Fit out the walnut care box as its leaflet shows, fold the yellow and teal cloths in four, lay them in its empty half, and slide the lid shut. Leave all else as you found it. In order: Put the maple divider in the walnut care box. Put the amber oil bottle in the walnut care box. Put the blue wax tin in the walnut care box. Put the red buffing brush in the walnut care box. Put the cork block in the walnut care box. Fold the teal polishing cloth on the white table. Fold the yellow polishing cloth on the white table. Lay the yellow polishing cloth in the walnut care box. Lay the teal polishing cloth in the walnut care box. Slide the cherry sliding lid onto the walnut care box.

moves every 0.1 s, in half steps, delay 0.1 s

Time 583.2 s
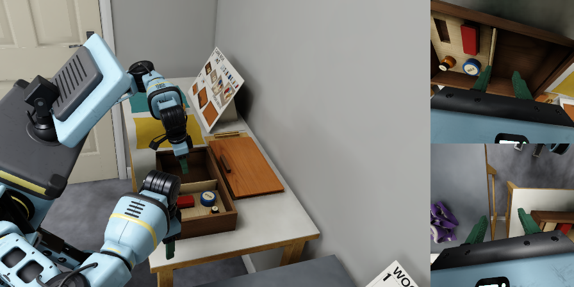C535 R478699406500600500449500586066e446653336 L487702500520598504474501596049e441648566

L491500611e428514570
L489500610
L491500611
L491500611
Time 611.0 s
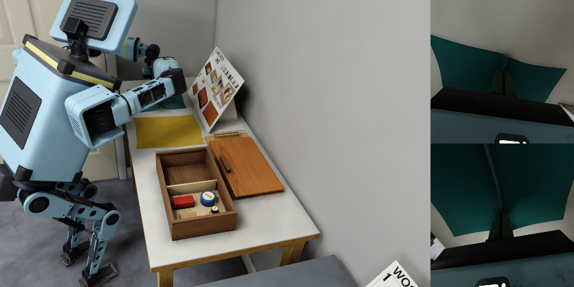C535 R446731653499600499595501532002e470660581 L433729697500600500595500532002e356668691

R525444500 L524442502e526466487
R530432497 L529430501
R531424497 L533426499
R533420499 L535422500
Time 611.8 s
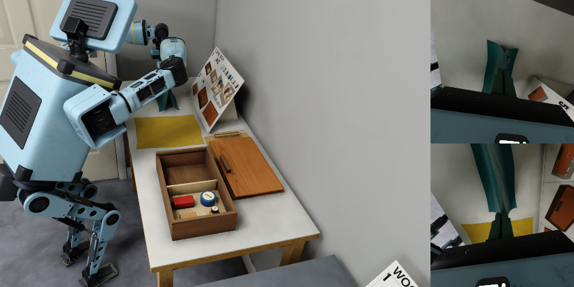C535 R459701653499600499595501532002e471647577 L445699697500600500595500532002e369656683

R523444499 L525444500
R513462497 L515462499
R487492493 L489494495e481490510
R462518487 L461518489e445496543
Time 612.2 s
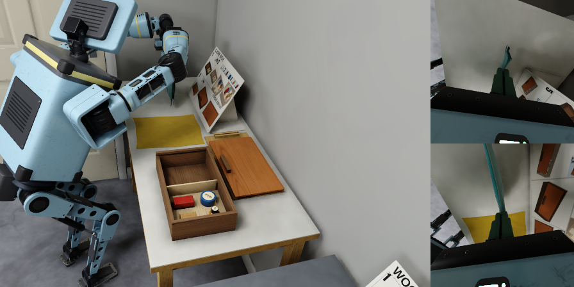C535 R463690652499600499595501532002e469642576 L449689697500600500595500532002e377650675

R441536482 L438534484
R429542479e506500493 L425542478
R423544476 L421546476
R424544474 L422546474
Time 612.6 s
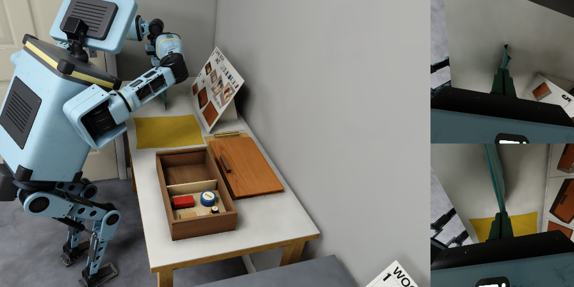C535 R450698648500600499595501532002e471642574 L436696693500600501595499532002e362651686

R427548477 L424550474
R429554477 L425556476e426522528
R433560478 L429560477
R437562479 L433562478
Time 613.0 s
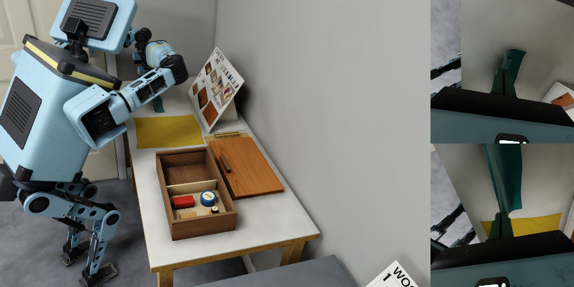C535 R434709643499600499595501532002e471644575 L421707688500600501595499532002e346656693

R439564480 L437566479
R439564482 L439564480
R442558483 L443560481
R450552484e483514521 L448552484e456518504
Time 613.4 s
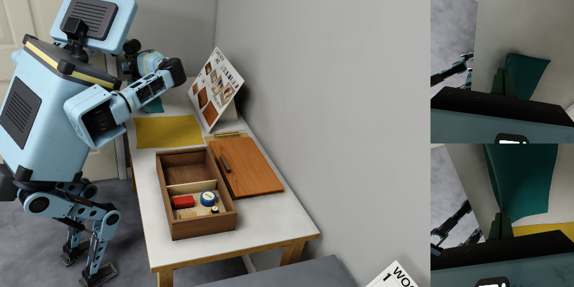C535 R421723639499600499595501532002e469649580 L408721683500600500595500532002e333663697

R460538487 L458540486e465508502
R471528491500500500520 L470526489500500500520e477510501
R485514494 L485514494e485508501
R497506497
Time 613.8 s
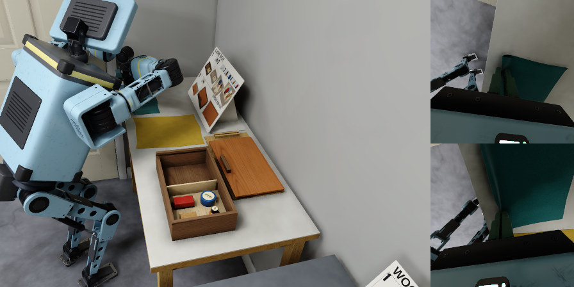C535 R413730636499600499595501532010e465652584 L400729680500600501595500532015e325666697

hold
R498500500 L498500500
R486496497 L486494497
R477490493 L477490493
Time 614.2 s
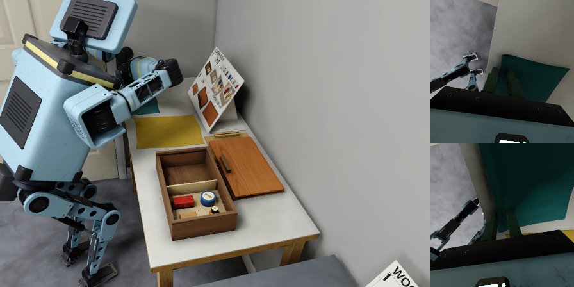C535 R412730636499600499595501532022e465652584 L399729680500600500595500532022e324666697

R473482492 L473482492
R477474493 L477474493
R485470494 L484470496
R493472496 L493472496
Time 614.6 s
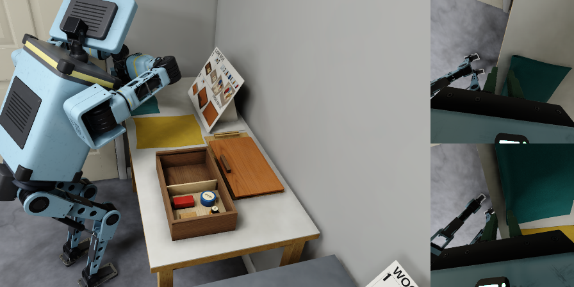C535 R407726634499600499595501532022e463650585 L394724679500600501595499532022e319665697

R496482499 L498482500
hold
hold
hold
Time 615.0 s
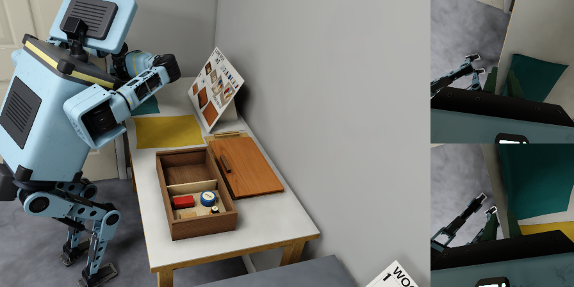C535 R407723634499600499595501532022e463648585 L393721679500600500595500532022e318664697

R521490497500498500503
R545480492500494500507 L502498499500500500503
R568468489502492500500 L520488492500496500500
R583460487500490500504 L542476485500492500505
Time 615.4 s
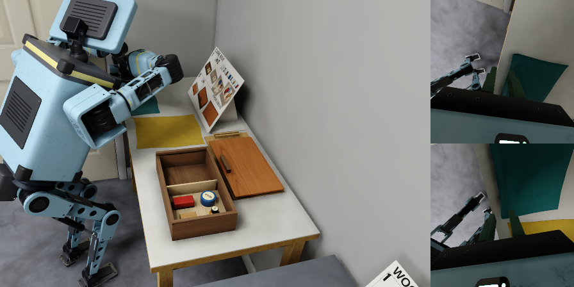C535 R413720633499600499594501534029e466647582 L394721678500600500595500532025e319664697

R594456485500488500500 L567464479500490500500e570476498
R596456485500488500505 L584456474500488502506e590468492
R596456485500488498500 L591448472500486500500e596470483
R596454485500488498504 L593446470500484500505e593472479
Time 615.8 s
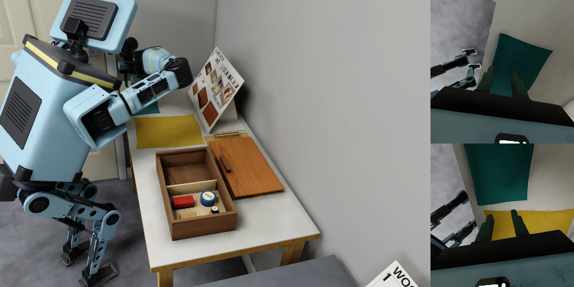C535 R433710630499600500591501542038e476644569 L409712674500600500592500540036e333659696

R590458484500488500500 L591450472500484500500e593474472
R585460487500488500500 L584454472500486500503e583470468
R568468489500490498500 L569462477500488498500
R547476492500494498500 L547472484500492498500
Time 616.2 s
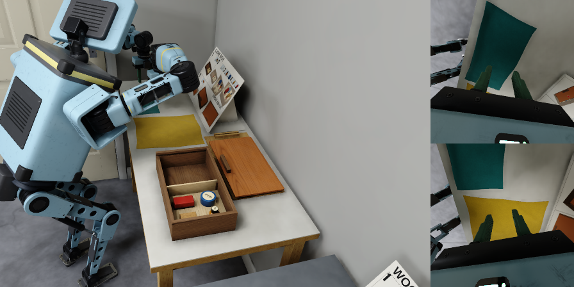C535 R452702627499600500586500550042e482642557 L428702668500600500587501550044e352653691

R523488497 L522488493
R508496500498498500503
R500500500 L501500502
R498500500500500500500
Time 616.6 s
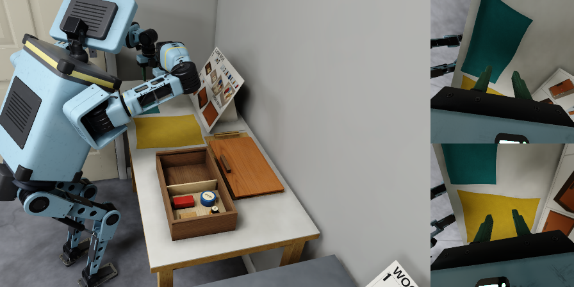C535 R456699627500600500585500553045e483642554 L432699666500600500586500552044e358651688

L500500500
hold
hold
hold
B499500496
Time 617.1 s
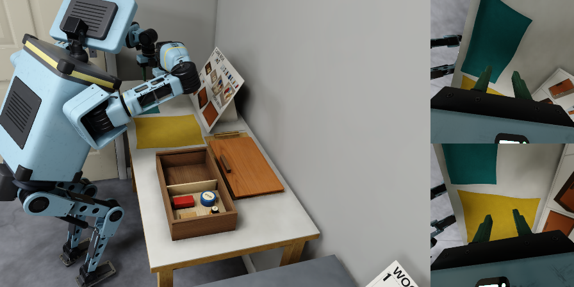C535 R456699627500600500585500552045e483642554 L432699666500600500586500552044e358651688

B496498484
B491495467
B486493451
R501500496 B482492440
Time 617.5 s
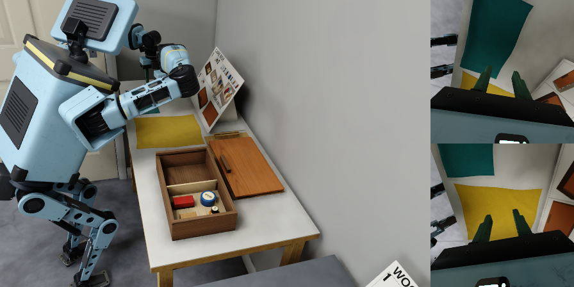C535 R460699617500600500589500547045e483642546 L439700659500600500589500546044e364651686

B481492435
B481492435
B483492440
B486493450
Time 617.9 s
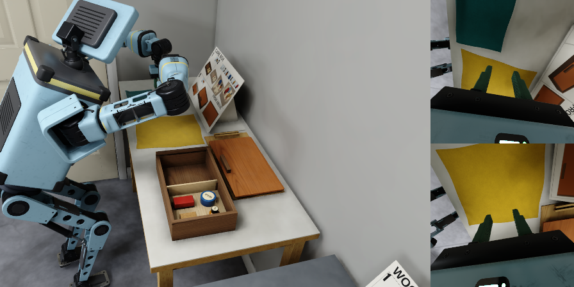C535 R466699588500600500596500529045e475642514 L453699632500600500596500528044e385651674

B490495465
B495498483
hold
hold
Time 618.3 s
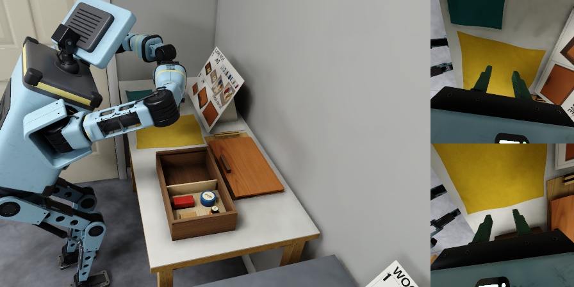C535 R467699574500600501598500520045e468642496 L458699619500600500598500519044e396651665

hold
hold
hold
hold
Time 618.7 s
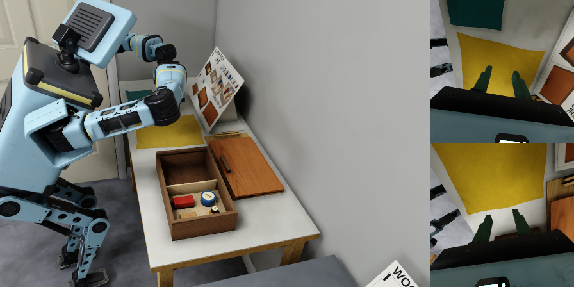C535 R467699574500600500598500520045e468642497 L458699620500600500598500520044e395651665

hold
R500522500 L500522500
R500546500 L500546500
R502568500 L500570502
R501578502 L500578502
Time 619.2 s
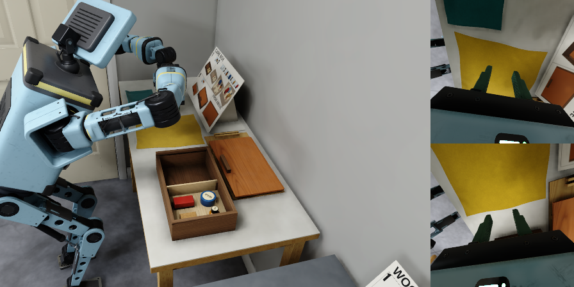C535 R467704574500600500598500520045e469644497 L458704620500600500598500520044e396654665

R501568502 L500570502e501530504
R500550500 L500550500
R500524500 L500524498
L500510500
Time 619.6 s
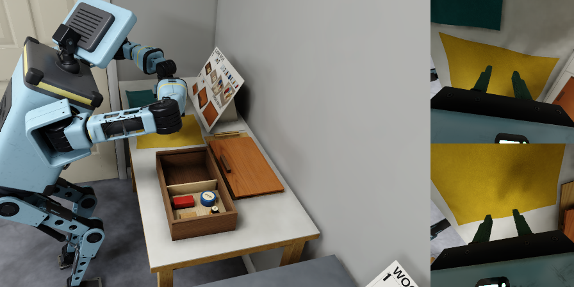C535 R467719575500600500598500521045e471652498 L458719620500600500598500520044e396661666

R500500500
L500500500
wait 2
L500498498
R502498500
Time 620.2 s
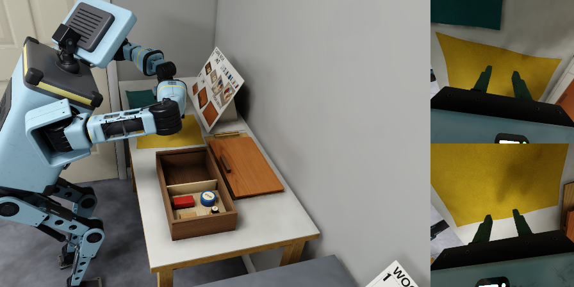C535 R467719575500600500598500520045e471652498 L458719620500600500598500520044e396661666

hold
hold
hold
R498518501500498498500 L497522503500496498500
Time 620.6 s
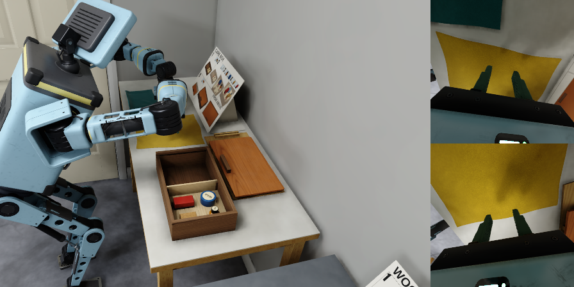C535 R467719575500600500598500520045e471652498 L458719620500600500598500520044e396661666

R495536503 L494542507500494498500
R495546503499498498500e501512513 L496550507500496498500
R497546503499496496500 L499542504
R498540501 L500532502
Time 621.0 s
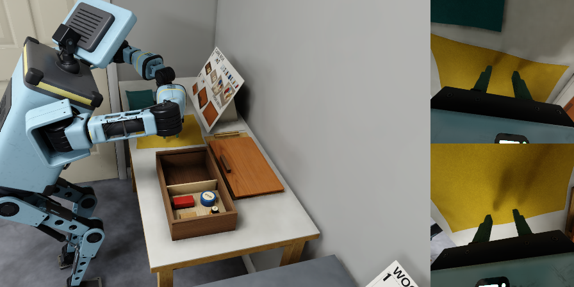C535 R467726575502600500598499522045e471654499 L457727621502600500597498523044e395665667

R498528500 L498520500500498500500
R500518500 L500510500
R500514500 L500506500
hold
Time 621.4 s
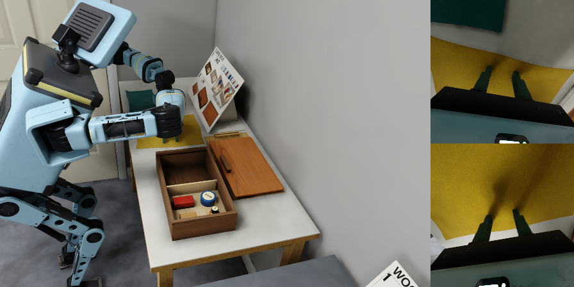C535 R466732575503600500597498523045e471657501 L457730621502600500597498523044e395667667

hold
R500508500499500504500 L498506500499500504500
R498506500498500508500 L499506498498500508500
R498506500499500506500
R500504500500500502497 L498506500
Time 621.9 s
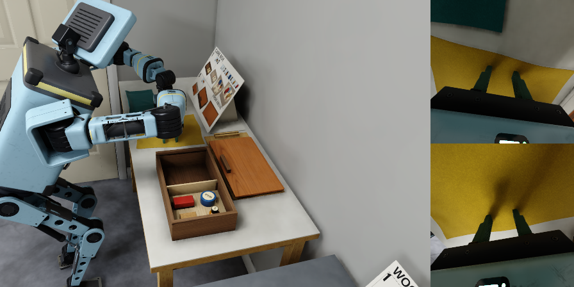C535 R466732575499600499597501523045e471658501 L457730621499600500597501524044e396667667

L498506500
hold
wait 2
R500506500 L498506500500502500500
R500508500500500500503 L500506500501502496500
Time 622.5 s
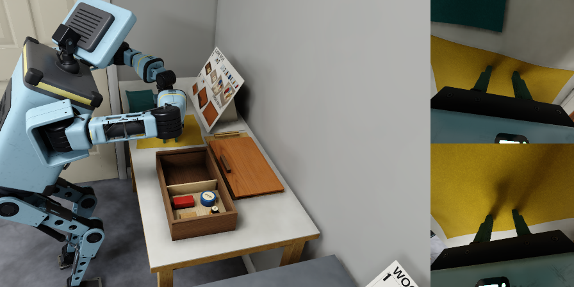C535 R466732575499600499597501523042e471658501 L457730621499600500597501524044e396667667

hold
L500506500500500500500
R500508498500500502490 L500506500500500500490
R500508498500500502490 L500506500500500500490
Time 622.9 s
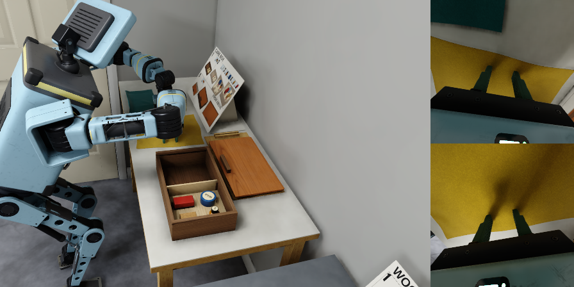C535 R466732575499600500597501523045e471658501 L457730621501600500597499523044e396667667

R500508498500500502490 L500506500500500500490
R500508498500500502490 L502506500500500500490
R500508498500500500490 L502506500500500500490
R500508500498500500490 L500506500500500500490
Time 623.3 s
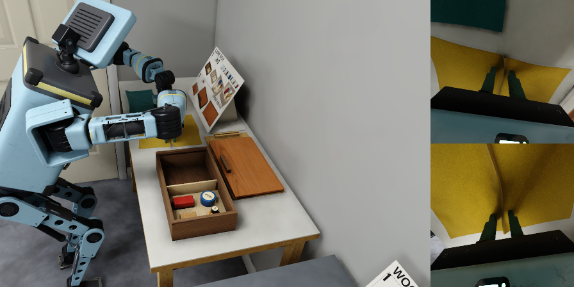C535 R466732575499600500597501523025e471658500 L457730621501600500597499523025e396667667

R500508500498500501490 L500506502500500500490e500494500
R500508498500502502492 L500506502500500500493
R500508498500500502494 L502506500500500500493
hold
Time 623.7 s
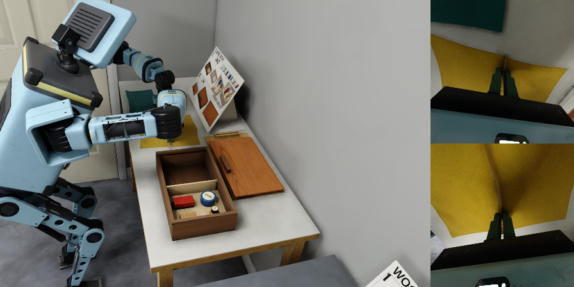C535 R466732575499600500597501523006e471658501 L457730621502600500597498523006e396666667

L500506500500500502495
hold
hold
hold
